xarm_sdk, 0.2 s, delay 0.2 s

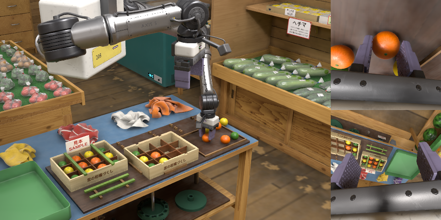R 537 -313 608, 0 0 -100, 0 -100 0, 94. L 384 360 48, 0 0 -100, -97 26 0, 42. Base. Camera 901 -1306 1019, -36 82 -44, 92 40 0
right.set_servo_cartesian([536.7, -313.0, 608.2, 180.0, 0.0, 0.0])
right.set_gripper_position(850)
left.set_servo_cartesian([384.5, 359.9, 48.3, -179.9, -0.1, -105.0])
left.set_gripper_position(378)
base.move(0.0, 0.0, 0.0)

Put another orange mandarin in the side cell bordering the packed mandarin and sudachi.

left.set_servo_cartesian([380.1, 354.4, 94.2, -179.9, 0.0, -104.8])
left.set_gripper_position(361)
base.move(-0.1, -0.2, 0.0)
